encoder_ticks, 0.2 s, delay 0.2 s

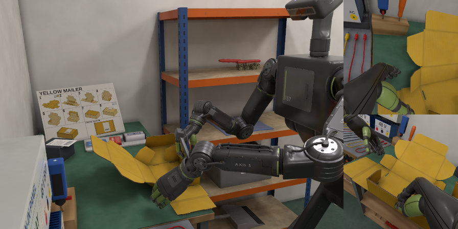R joints 15 22 -13 116 34 -81 21, 467 -141 60, -3 31 -95, 98 18 3, 0, tips 16 40 125, 21 52 126, 5 51 124, -12 49 122, -28 49 109. L joints 62 31 -69 71 80 -48 57, 603 69 67, -20 -71 -67, -93 -7 35, 93, tips 15 8 124, 21 -101 126, 4 -100 125, -12 -101 122, -28 -100 105. Torso joints 457. Base. Camera 820 932 556, -25 -93 -27, -96 26 -3
2216,2300,1897,3368,2438,1132,2292,0,16,40,125,21,52,126,5,51,124,-12,49,122,-28,49,109,2754,2402,1262,2855,2964,1501,2693,93,15,8,124,21,-101,126,4,-100,125,-12,-101,122,-28,-100,105,457,0,0,2048

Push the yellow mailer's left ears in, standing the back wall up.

2216,2300,1896,3370,2437,1130,2293,0,20,83,99,18,25,112,4,45,121,-11,42,118,-28,49,109,2784,2258,1317,2555,3134,1376,2510,96,15,9,123,21,-102,126,4,-103,125,-12,-104,122,-28,-102,104,457,0,0,2048
